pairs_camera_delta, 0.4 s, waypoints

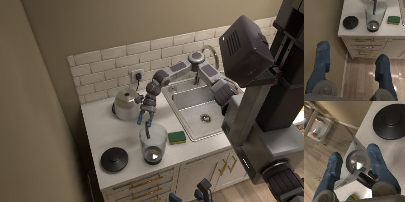R -39 111 1197, -27 96 -9, -86 -19 48, 40. L 96 271 680, -43 -14 89, 90 5 44, 72. Base. Camera 2053, 1 -71 -71

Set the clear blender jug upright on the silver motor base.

R: position x=-10 y=+41 z=+13 rotation rx=-0.3 ry=-0.2 rz=+0.6 | L: position x=+0 y=+0 z=+0 | base forward=+0 left=+0 turn_left=+0.0
